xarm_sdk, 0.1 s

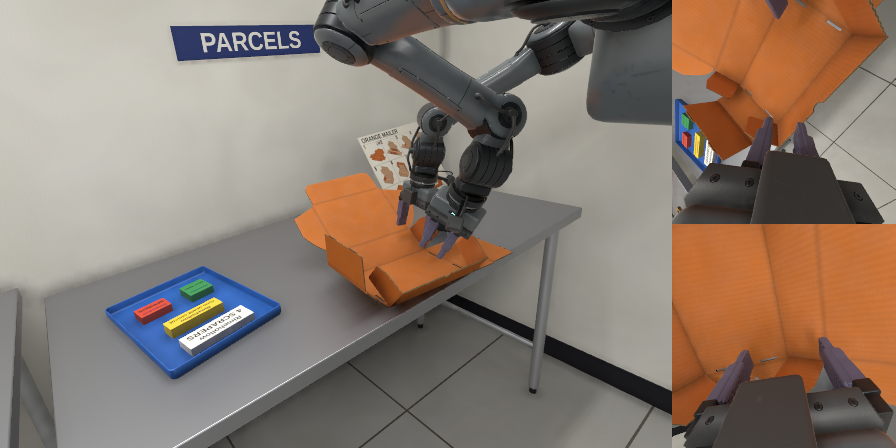R 581 -66 83, 13 12 -98, 99 -2 13, 94. L 381 57 140, 49 9 -87, -79 -39 -48, 31. Base. Camera -153 585 490, 81 -46 -36, -52 -85 -9
right.set_servo_cartesian([581.3, -66.0, 83.0, 172.4, -7.1, 89.8])
right.set_gripper_position(850)
left.set_servo_cartesian([381.0, 57.4, 139.7, -151.2, -7.0, -67.4])
left.set_gripper_position(283)
base.move(0.0, 0.0, 0.0)

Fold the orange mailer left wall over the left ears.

right.set_servo_cartesian([584.8, -107.8, 79.0, 172.2, -6.4, 89.8])
left.set_servo_cartesian([354.0, 20.0, 122.1, -145.5, -2.8, -82.4])
base.move(-0.1, 0.0, 0.0)
